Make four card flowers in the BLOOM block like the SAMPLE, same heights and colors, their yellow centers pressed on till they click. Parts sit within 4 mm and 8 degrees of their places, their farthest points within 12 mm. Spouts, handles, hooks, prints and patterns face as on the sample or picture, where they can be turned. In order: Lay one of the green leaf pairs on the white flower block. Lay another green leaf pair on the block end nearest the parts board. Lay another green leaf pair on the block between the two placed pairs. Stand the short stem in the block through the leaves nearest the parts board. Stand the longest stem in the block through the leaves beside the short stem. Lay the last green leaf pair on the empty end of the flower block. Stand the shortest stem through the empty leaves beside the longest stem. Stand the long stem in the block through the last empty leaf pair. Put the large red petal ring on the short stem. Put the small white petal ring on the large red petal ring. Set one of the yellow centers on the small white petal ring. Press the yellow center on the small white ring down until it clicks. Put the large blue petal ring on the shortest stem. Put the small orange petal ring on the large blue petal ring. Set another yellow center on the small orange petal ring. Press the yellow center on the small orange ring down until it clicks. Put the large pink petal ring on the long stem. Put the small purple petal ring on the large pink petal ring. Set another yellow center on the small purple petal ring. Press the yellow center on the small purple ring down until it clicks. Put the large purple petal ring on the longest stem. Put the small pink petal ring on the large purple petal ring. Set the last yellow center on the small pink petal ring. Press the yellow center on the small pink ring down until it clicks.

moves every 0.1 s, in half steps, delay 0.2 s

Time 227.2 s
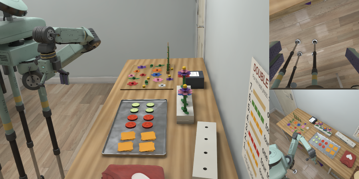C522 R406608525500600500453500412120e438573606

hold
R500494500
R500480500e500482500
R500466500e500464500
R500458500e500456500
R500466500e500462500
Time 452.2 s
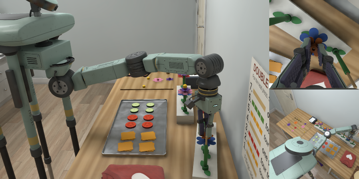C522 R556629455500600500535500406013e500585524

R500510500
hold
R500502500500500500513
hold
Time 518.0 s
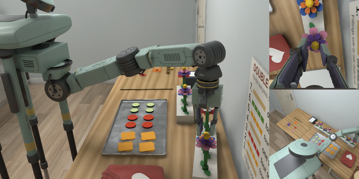C522 R550612434500600500592500460025e493574501

hold
R500498500
hold
hold
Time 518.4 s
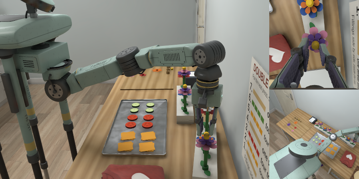C522 R550612434500600500592500460019e493574501

hold
R500502500
R500508500
R500514500
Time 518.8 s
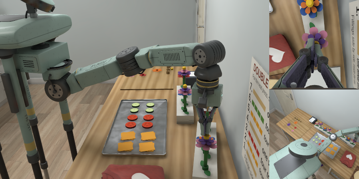C522 R550612434500600500591500460000e493574500

R500516500
R500518500
R500524500
R503528501
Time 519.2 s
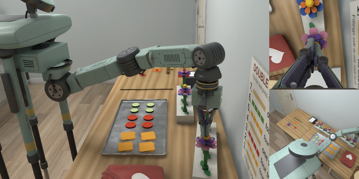C522 R549614434500600500591500460000e493574501

R503528501
hold
hold
R504500503
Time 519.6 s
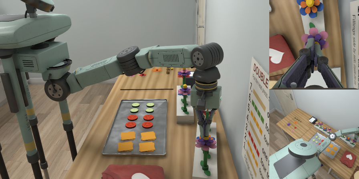C522 R549614434501600499591499460000e494574503

R504470511
R505444538501504502500
R502430567500508500529
R504448566500506500500
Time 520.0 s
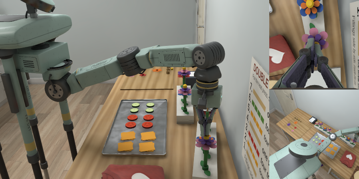C522 R550612435500600500591500460000e493573502

R504470548501504502500
R501486522501504502500
R499494507
hold
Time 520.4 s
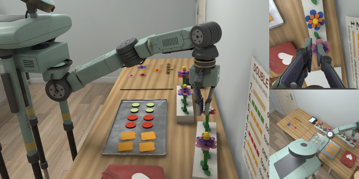C522 R550601447500600500590500456012e493568511

hold
hold
hold
B500501502
B499504508
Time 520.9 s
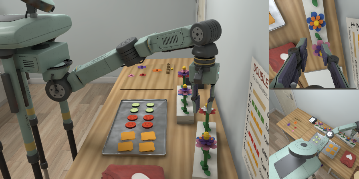C522 R550600448500600500589500455029e493567512

B497508517
B495513527
B494517536
B493521543
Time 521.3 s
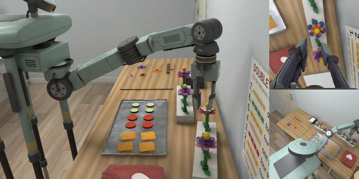C522 R555600460500600500591500459029e495567521

B492524550
B491527558
B489530565
B488533570
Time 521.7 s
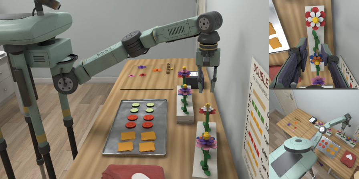C522 R565600493500600500595500470029e497567542

B487535572
R499500498 B486536577
B486537578
B486537580
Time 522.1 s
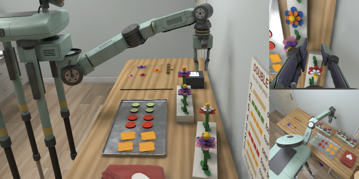C522 R572600561500600500600500494029e494567597

B485538580
B485537580
B486536577
B487534573
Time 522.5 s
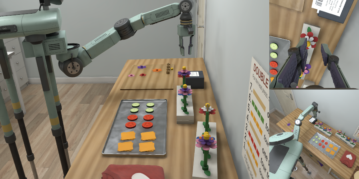C522 R565601621500600500599500515029e483567633

B488532568
B489531565
B490528560
B491525553
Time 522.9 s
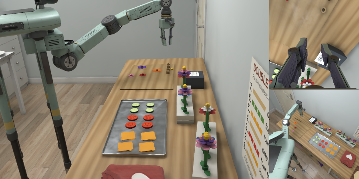C522 R541600684500600499593500538029e456567682

B493521544
B495517536
B496513528
B497508519
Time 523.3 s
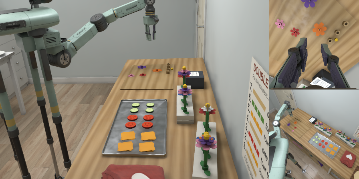C522 R523600715500600499587500549029e440567700

B498504509
hold
hold
hold
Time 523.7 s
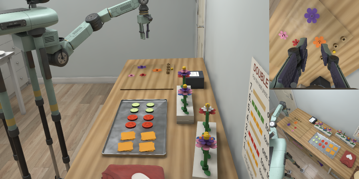C522 R515600725500600499585500553029e431567709

hold
R498504501
R490520510
R480542522
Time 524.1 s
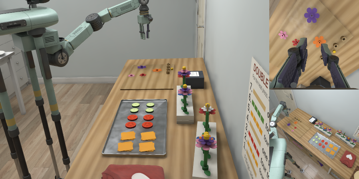C522 R516601725500600500585500553029e431567709

R472564531500498500500
R468580533
R471588530500498500500
R475594525
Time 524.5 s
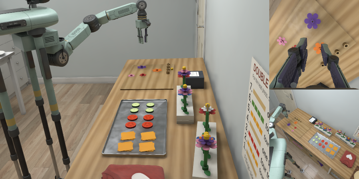C522 R511611730500600500584500554029e426570715

R483596519498498501500
R489594513
R493592508
R496590505
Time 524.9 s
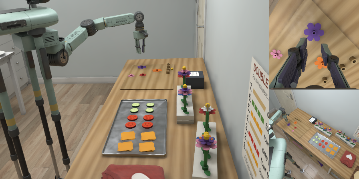C522 R506633735499600499583501555029e417581725

R498570501
R498548501
R500524500
R500508500
